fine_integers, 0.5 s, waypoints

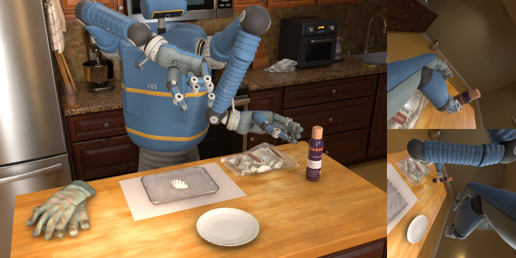R 615 460 360, 52 49 -70, -69 73 0, 43, tips 26 27 198, 27 122 200, 11 70 120, -19 64 106. L 284 718 159, 31 93 -20, 95 -27 17, 101, tips 27 -12 198, 37 -138 200, 7 -139 200, -22 -139 193. Camera 1770 991 788, -84 -39 -38, -42 91 -2
61499,46048,36002,-8783,22050,3742,4299,2584,2725,19773,2653,12208,19984,1056,7019,11993,-1879,6446,10643,28375,71810,15875,-15373,-13307,-14203,10080,2655,-1160,19813,3707,-13796,19974,709,-13864,19966,-2186,-13912,19346

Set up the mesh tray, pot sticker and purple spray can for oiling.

60976,47040,33784,-9058,21916,3845,4332,2598,2694,19774,2640,12175,19978,1016,6979,11982,-1878,6446,10656,30333,76771,12183,-17489,-10913,-13688,10055,2592,-1173,19809,3703,-13808,19973,705,-13886,19963,-2189,-13893,19345
